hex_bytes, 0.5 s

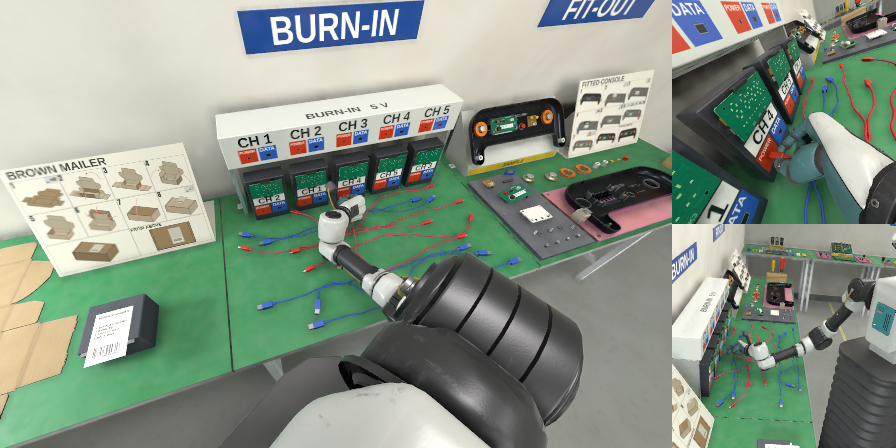R 44 643 666, -27 50 82, 95 0 31, 1, tips 13 36 124, 16 59 126, 7 45 67, -10 42 59, -21 41 54. Base. Head -49 49. Camera 688, 1 76 65, 100 -1 0

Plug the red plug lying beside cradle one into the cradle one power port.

83C7BD60D8507AF7AAE077F97AD80B7F88527FC7F48178348027F18477FC7F181B8037FF804800800
